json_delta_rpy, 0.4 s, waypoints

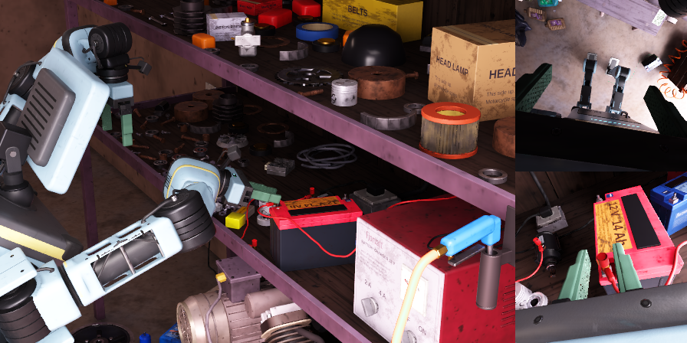R 736 -42 159, 90 -26 -36, -27 -96 0, 28. L 422 108 329, -1 -1 -100, 0 -100 1, 110. Camera -207 -1604 977, 46 80 -38, 86 -50 -1

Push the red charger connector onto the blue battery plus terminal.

{"right": {"position": {"x": 0.1, "y": -0.1, "z": 0.2}, "grip": 0.00}}
